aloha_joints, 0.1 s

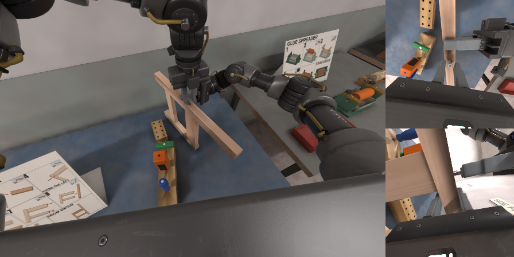R joints 71 26 -80 73 -44 68 131, 512 -27 274, -50 87 0, 0 0 100, 36. L joints 123 -7 -109 89 -67 33 22, 474 -47 319, 0 0 -100, 24 -97 0, 20. Torso joints 734. Base. Camera 120 -10 658, 55 -8 -83, -14 -99 0
[2.140, -0.130, -1.896, 1.554, -1.167, 0.575, 0.382, 0.18, 1.245, 0.457, -1.395, 1.267, -0.761, 1.191, 2.278, 0.32, 0.734, 0.000, 0.000, 0.000]

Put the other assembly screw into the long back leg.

[2.164, -0.130, -1.888, 1.540, -1.180, 0.604, 0.368, 0.18, 1.242, 0.455, -1.396, 1.262, -0.763, 1.192, 2.283, 0.23, 0.734, 0.000, 0.000, 0.000]
